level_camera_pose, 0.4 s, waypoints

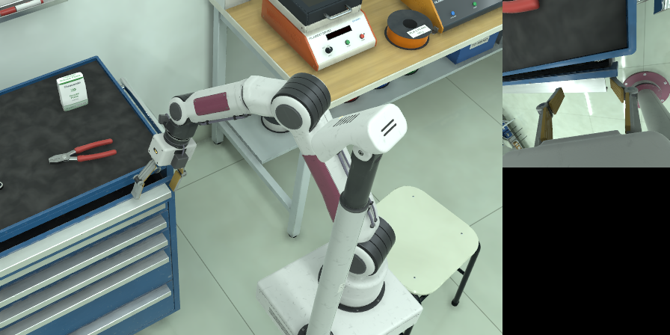R -170 1467 1130, -31 94 -15, 78 34 53, 104. Camera 1560, 4 77 64, 100 -5 0
R458867532469594485578534553104

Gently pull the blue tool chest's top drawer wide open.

R456871532469594485578534553104
